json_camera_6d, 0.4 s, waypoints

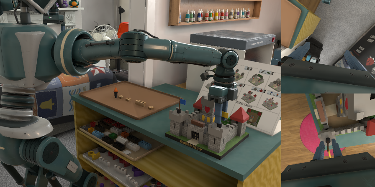R 275 85 941, 0 95 30, 68 -22 70, 24. L -498 -334 1582, -2 94 33, -93 -14 35, 110. Base. Camera 1322, 2 -94 -33
{"right": {"position": [0.275, 0.085, 0.941], "rotation": [-0.730, -0.203, 0.653, 0.684, -0.220, 0.696], "gripper": 0.024}, "left": {"position": [-0.498, -0.334, 1.582], "rotation": [-0.378, 0.299, -0.876, -0.926, -0.144, 0.350], "gripper": 0.110}, "base": [0.000, 0.000, 0.000]}

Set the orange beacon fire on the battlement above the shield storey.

{"right": {"position": [0.260, 0.022, 0.940], "rotation": [-0.732, -0.194, 0.653, 0.681, -0.219, 0.699], "gripper": 0.034}, "left": {"position": [-0.498, -0.333, 1.583], "rotation": [-0.378, 0.299, -0.876, -0.925, -0.143, 0.351], "gripper": 0.110}, "base": [0.000, 0.000, 0.000]}
